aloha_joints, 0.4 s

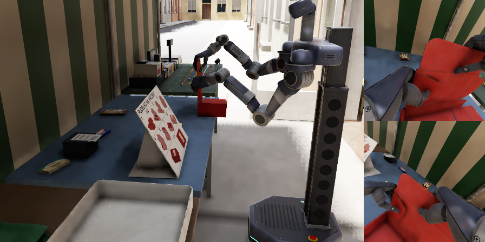R joints 50 76 -46 83 76 -80 6, 588 -244 1054, 12 28 -95, 92 32 21, 0, tips 22 45 123, 19 56 126, 4 52 125, -12 47 120, -27 48 108. L joints -46 44 22 85 2 -61 44, 581 -167 977, 16 -81 -56, -99 -13 -10, 3, tips 15 -38 123, 17 -56 125, 4 -56 125, -12 -56 121, -28 -57 109. Torso joints 491. Base. Camera 318 1761 1398, 18 -93 -31, -98 -18 -1
[-0.801, 0.766, 0.384, 1.480, 0.037, -1.059, 0.776, 0.03, 0.015, -0.038, 0.123, 0.017, -0.056, 0.125, 0.004, -0.056, 0.125, -0.012, -0.056, 0.121, -0.028, -0.057, 0.109, 0.870, 1.330, -0.803, 1.450, 1.332, -1.400, 0.099, 0.00, 0.022, 0.045, 0.123, 0.019, 0.056, 0.126, 0.004, 0.052, 0.125, -0.012, 0.047, 0.120, -0.027, 0.048, 0.108, 0.491, 0.000, 0.000, 0.000]

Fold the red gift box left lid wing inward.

[-0.801, 0.768, 0.385, 1.477, 0.033, -1.060, 0.780, 0.10, 0.015, -0.034, 0.123, 0.016, -0.060, 0.125, 0.004, -0.060, 0.125, -0.012, -0.060, 0.122, -0.027, -0.061, 0.109, 0.870, 1.324, -0.814, 1.453, 1.320, -1.400, 0.109, 0.00, 0.018, 0.071, 0.109, 0.020, 0.034, 0.116, 0.005, 0.045, 0.121, -0.011, 0.042, 0.119, -0.027, 0.048, 0.108, 0.491, 0.000, 0.000, 0.000]
